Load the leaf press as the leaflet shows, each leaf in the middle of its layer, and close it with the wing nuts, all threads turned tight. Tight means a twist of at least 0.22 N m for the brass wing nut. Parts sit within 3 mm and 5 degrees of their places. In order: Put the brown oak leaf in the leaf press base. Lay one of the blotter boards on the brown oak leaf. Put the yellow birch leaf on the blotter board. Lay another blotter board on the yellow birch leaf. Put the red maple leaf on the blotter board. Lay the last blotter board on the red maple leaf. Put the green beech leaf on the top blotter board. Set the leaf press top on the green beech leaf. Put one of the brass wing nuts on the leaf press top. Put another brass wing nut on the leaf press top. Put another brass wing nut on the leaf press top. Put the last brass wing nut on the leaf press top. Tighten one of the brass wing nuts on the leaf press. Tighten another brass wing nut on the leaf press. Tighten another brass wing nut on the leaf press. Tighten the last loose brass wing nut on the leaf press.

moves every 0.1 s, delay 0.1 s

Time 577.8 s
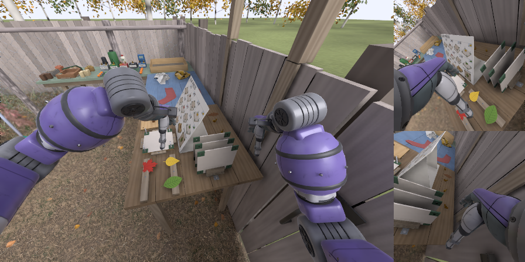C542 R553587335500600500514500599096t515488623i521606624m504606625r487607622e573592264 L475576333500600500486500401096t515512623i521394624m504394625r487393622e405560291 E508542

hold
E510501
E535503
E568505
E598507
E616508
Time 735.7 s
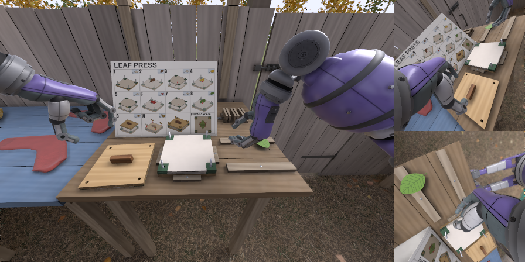C535 R530557332450565558514572432019t515532624i523566625m504567626r487566622e597540281 L438545315500600500444500417042t515492617i515414619m506456574r490460566e378532248 E500535

hold
Ri500501500
Rt500495501i500506501m500496497
Rt500482503i498519503m501484485r501489493
Rt500467501i497531501m502477467r502474473
Rt500464498i494530498m502483457r502476458
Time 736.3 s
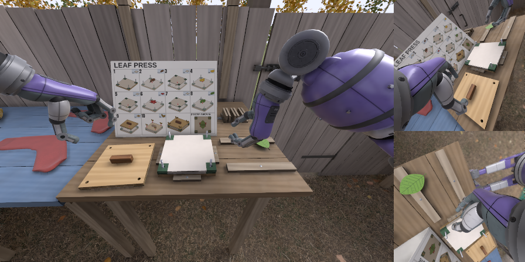C535 R530557332451565558514571431026t515525626i523574627m504559620r488563620e597540281 L438545315500600500444500417042t515492617i515414619m506456574r490460566e378532248 E500535

Rt500474496i494520495m501494470r501488456
Ri495509497m500499487r501499473
Rm500500495r500501489
Rm500501496r500501497
Rt500504501i500499500
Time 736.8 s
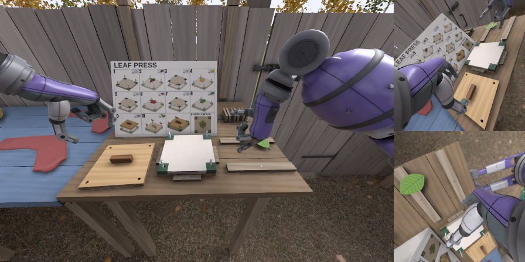C535 R530557332451565558514571431070t515489623i515605624m506542577r490540567e597540281 L438545315500600500444500417042t515492617i515414619m506456574r490460566e378532248 E500535

R503501502497505501500t500511502i500493502e502496499
R507503505494511501500t500514501i500488502e504491498
R510503506491515501500t500513497i500485497e502492499
R510503506490516501500t500509493i500488495e499496501
R509503506491516501500t500508489i500492490
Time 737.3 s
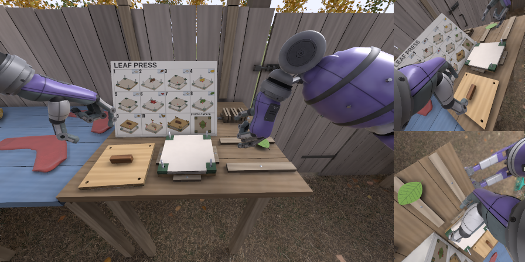C535 R533558334458569558503566425050t515503624i515592625m506544575r490540566e597538281 L438545315500600500444500417042t515492617i515414619m506456574r490460566e378532248 E500535

R509504506491516502500t500502495
R509503507491516502500t500504493i500496492
R510504507491516501500t500504498i500498500m500500499r500500499
R509503506491515501500t500501498i499500500m501500500
R509503506490515502500t500500498i500500498
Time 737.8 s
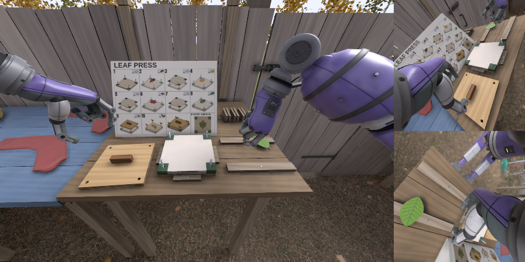C535 R539560337474579555475550417035t515513613i515582615m506544574r490541566e596537281 L438545315500600500444500417042t515492617i515414619m506456574r490460566e378532248 E500535

R510503507490516502500
R510504507491516501500m499500500r500500501
R510503507491516501500m499500500
R510503507491516501500
R510504507491516501500
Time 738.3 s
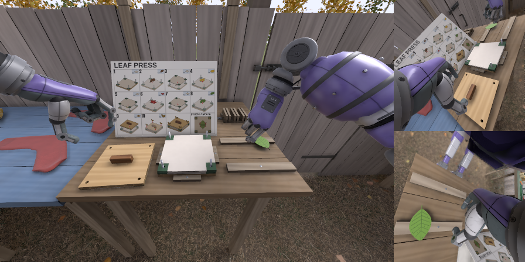C535 R544562340486587547452535420035t515512611i515582612m506544574r490540566e595537283 L438545315500600500444500417042t515492617i515414619m506456574r490460566e378532248 E500535

R510504507491515502500
R510503508491515502500
R510503508490516501500
R510504507490516501500
R510504507491516501500
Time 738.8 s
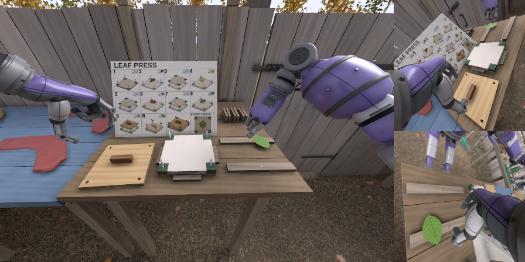C535 R551564344496595531427519434035t515512611i515582612m506544574r490540566e593537284 L438545315500600500444500417042t515492617i515414619m506456574r490460566e378532248 E500535

R510504507491516501500
R511503508491516501500
R511504508491516501500
R510504508491515502500
R510504507491515502500
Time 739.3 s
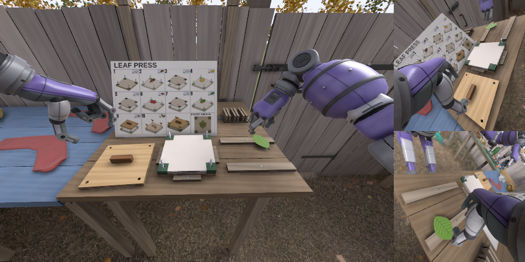C535 R556567347501599515410507456035t515512611i515582612m506544574r490540566e590536286 L438545315500600500444500417042t515492617i515414619m506456574r490460566e378532248 E500535

R511504507491515501500
R510509507492514501500
R507517506494511501500
R504522503497507500500
R502522501
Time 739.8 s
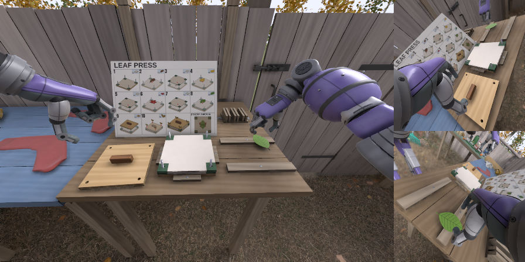C535 R561572350500600500402500478035t515512611i515582612m506544574r490540566e586536288 L438545315500600500444500417042t515492617i515414619m506456574r490460566e378532248 E500535

R501515500
R500506500500500500500
R500501500
hold
hold
R500503500500502500500
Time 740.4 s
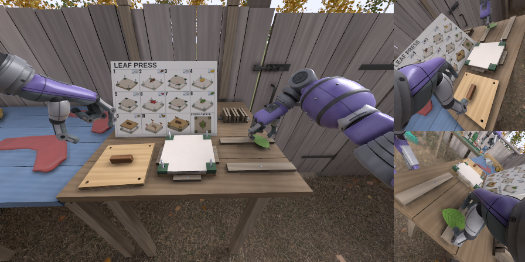C535 R561577350500600500402500480035t515512611i515582612m506544574r490540566e587539288 L438545315500600500444500417042t515492617i515414619m506456574r490460566e378532248 E500535

R500506500500503500500
R500507500
R500506500
R500505500
R500504500
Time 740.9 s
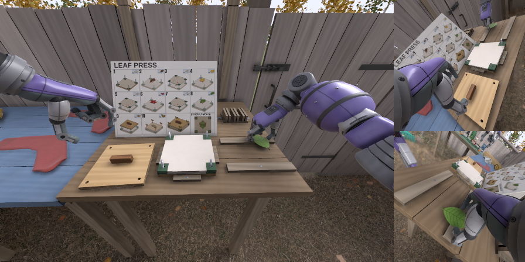C535 R561580350500600500402500482035t515512611i515582612m506544574r490540566e588541287 L438545315500600500444500417042t515492617i515414619m506456574r490460566e378532248 E500535

hold
R500504500
hold
Ri500499501
R500505500t500503497i500496497
R500506500t501505496i501494496
R500506500
R500505500t501505499i501496499
R500506500t500501500i500498500r500500499
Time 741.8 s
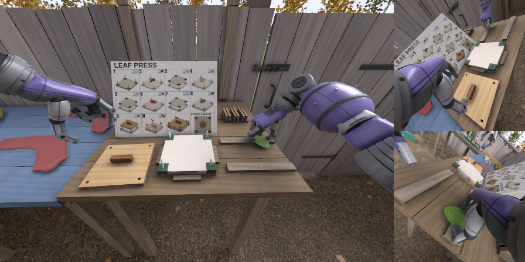C535 R561581350500600500402500482029t516516607i516577608m506544574r490540566e588541287 L438545315500600500444500417042t515492617i515414619m506456574r490460566e378532248 E500535

Rt500503499i500496499m500500497r500500497
hold
Rm500500497r500500497
Rm500500497r500500497
hold
Rt500502500m501500497r500501497
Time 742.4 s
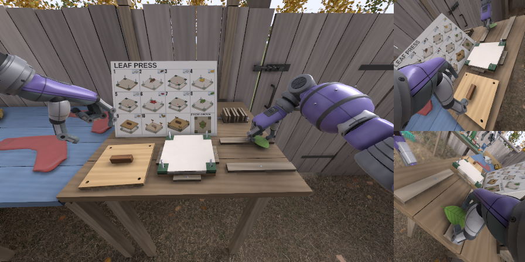C535 R562581350500600500402500482029t516517607i516578607m506544570r490541562e588542287 L438545315500600500444500417042t515492617i515414619m506456574r490460566e378532248 E500535

R499505500
R500502500
R500498500m500500498
R500494500
R500489500t500503499
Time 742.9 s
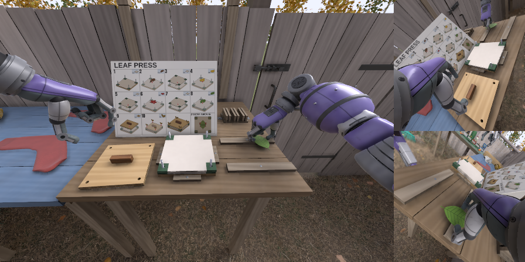C535 R562581350500600500402500482029t516517607i516578607m507544567r490542559e588541287 L438545315500600500444500417042t515492617i515414619m506456574r490460566e378532248 E500535

R500484500
R499478500
R496472499
R491469498500501500500
R481473495
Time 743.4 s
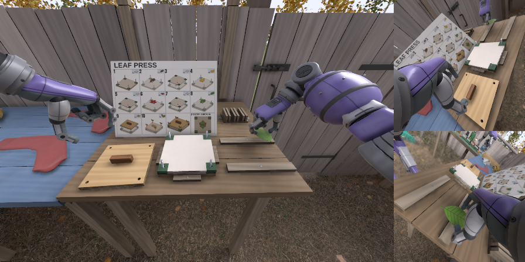C535 R561571350500600500402500482029t516517607i516578608m507544566r490542559e588537287 L438545315500600500444500417042t515492617i515414619m506456574r490460566e378532248 E500535

R470482493500502500500
R460491491500503500500
R454498489500503500500
R451501488500503501500
R451502488500503501500
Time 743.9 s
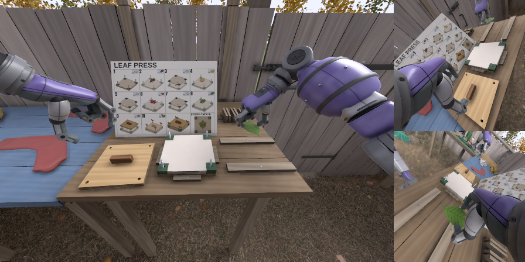C535 R544563346501600500401501486029t516517607i516578608m507544566r490542559e588536287 L438545315500600500444500417042t515492617i515414619m506456574r490460566e378532248 E500535

R452501489500503501500
R452501489500503501500
R452501489500503500500
R451501489500503500500
R451501489500503501500
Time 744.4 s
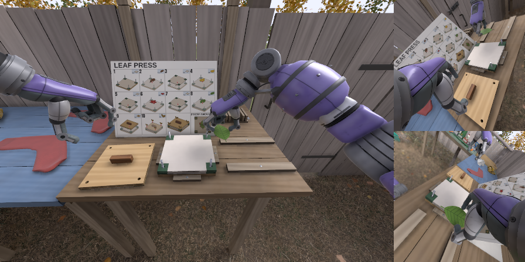C535 R518563340500600500400500492029t516517607i516578608m507544566r490542559e582539290 L438545315500600500444500417042t515492617i515414619m506456574r490460566e378532248 E500535

R452502489500503501500
R459507490500503500500
R468513492500502500500
R480519495
R492520498
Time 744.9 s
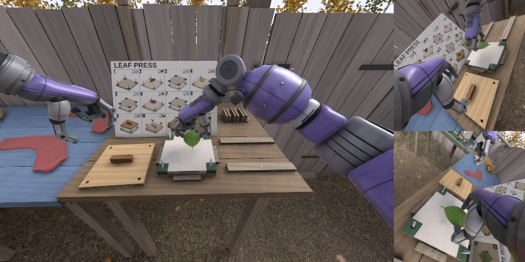C535 R495566335501600500400501497029t516517607i516578608m507544566r490542559e572541294 L438545315500600500444500417042t515492617i515414619m506456574r490460566e378532248 E500535

R498513499
R500504500
hold
hold
R501508501500503500500
R501514501500505500500
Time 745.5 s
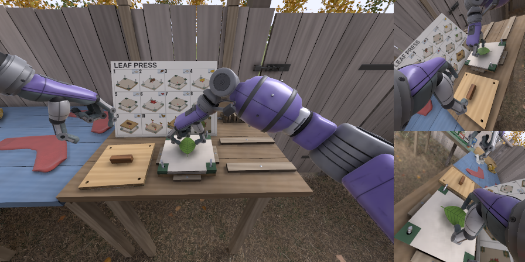C535 R492572334500600500400500497029t516517607i516578608m507544566r490542559e571544294 L438545315500600500444500417042t515492617i515414619m506456574r490460566e378532248 E500535

R500514500
R500509500
R500504500
hold
R500501500
